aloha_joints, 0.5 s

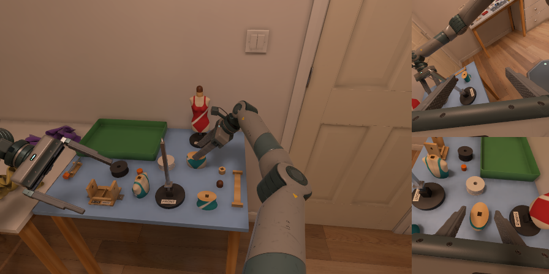R joints 72 33 -57 44 -80 77 -68, 829 -286 83, 21 62 -76, 94 -33 0, 74. L joints 52 25 -29 103 -74 89 -63, 544 16 242, -24 -85 -46, -84 42 -34, 128. Torso joints 609. Base. Camera 81 -215 719, 79 -11 -60, -14 -99 -1
[0.903, 0.434, -0.509, 1.803, -1.296, 1.553, -1.094, 1.00, 1.250, 0.572, -0.988, 0.764, -1.390, 1.350, -1.195, 0.58, 0.609, 0.000, 0.000, 0.000]

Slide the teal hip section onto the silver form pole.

[0.902, 0.434, -0.509, 1.803, -1.295, 1.553, -1.093, 1.00, 1.202, 0.509, -0.991, 0.667, -1.394, 1.291, -1.275, 0.58, 0.609, 0.000, 0.000, 0.000]
